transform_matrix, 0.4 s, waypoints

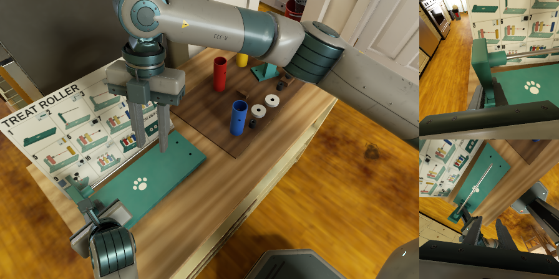R 636 124 1177, -15 28 -95, -86 -50 -1, 39. L 735 312 943, 74 -1 -67, -1 -100 0, 20. Base. Camera 358 244 1623, 37 -40 -84, -73 -68 0
right matrix: 0.481 -0.863 -0.153 0.636 -0.818 -0.505 0.277 0.124 -0.316 -0.008 -0.949 1.177; gripper: 0.039
left matrix: 0.667 -0.012 0.745 0.735 -0.008 -1.000 -0.009 0.312 0.745 0.000 -0.667 0.943; gripper: 0.020
base: 0.000 0.000 0.000

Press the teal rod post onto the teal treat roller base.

right matrix: 0.610 -0.793 0.000 0.664 -0.787 -0.605 0.120 0.040 -0.095 -0.073 -0.993 1.146; gripper: 0.049
left matrix: 0.668 -0.012 0.744 0.734 -0.007 -1.000 -0.009 0.312 0.744 0.001 -0.668 0.942; gripper: 0.040
